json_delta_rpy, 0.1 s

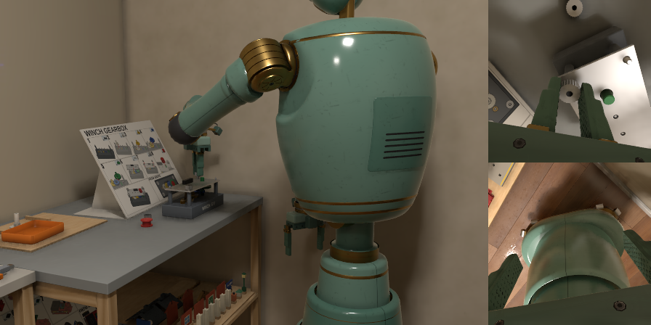R 283 -39 683, 0 0 -100, 0 -100 0, 110. L 552 206 910, 0 0 -100, -100 1 0, 21. Base. Camera -1011 868 1202, 87 -47 -15, -47 -88 0

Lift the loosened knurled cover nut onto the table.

{"left": {"position": {"x": 0.9, "y": 0.9, "z": 11.5}, "rotation": {"roll": 0.0, "pitch": 0.0, "yaw": -1.4}, "grip": 0.00}}
